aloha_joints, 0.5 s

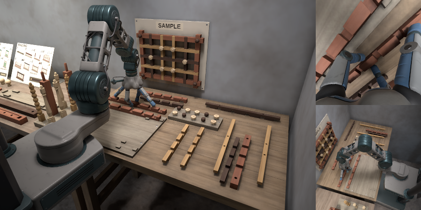R joints -3 -15 32 110 0 39 14, 582 131 825, 0 0 -100, 100 9 0, 30, tips 0 -25 158, 124 0 138, 0 25 157, -124 0 139. Torso joints 571. Base. Camera -240 -612 1410, 71 51 -48, 56 -82 -3
[-0.061, -0.266, 0.553, 1.912, -0.002, 0.674, 0.239, 0.19, 0.000, -0.025, 0.158, 0.124, 0.000, 0.138, 0.000, 0.025, 0.157, -0.124, 0.000, 0.139, 0.571, 0.000, 0.000, 0.000]

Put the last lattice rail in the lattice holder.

[-0.061, -0.266, 0.553, 1.911, -0.002, 0.674, 0.239, 0.03, 0.000, -0.012, 0.154, 0.123, 0.000, 0.139, 0.000, 0.009, 0.151, -0.123, 0.000, 0.139, 0.571, 0.000, 0.000, 0.000]
